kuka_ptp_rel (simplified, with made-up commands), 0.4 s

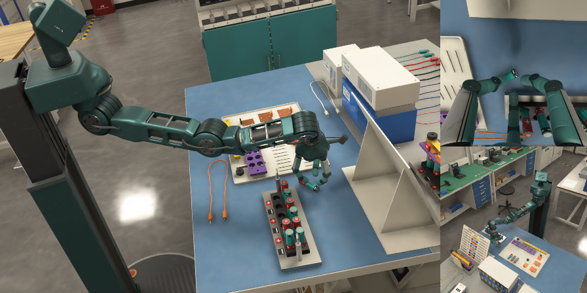R joints 33 70 37 39 -98 108, 620 -270 56, -2 0 -100, -66 -75 1, 30, tips 0 -23 152, 20 12 153, -20 12 152. Torso joints 517. Base. Camera 202 -1139 880, 15 81 -57, 94 -29 -18

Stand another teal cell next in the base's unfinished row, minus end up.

PTP_REL {A1 0.13, A2 0.28, A3 -2.24, A4 0.23, A5 0.96, A6 -2.93}
GRIP(29.2)
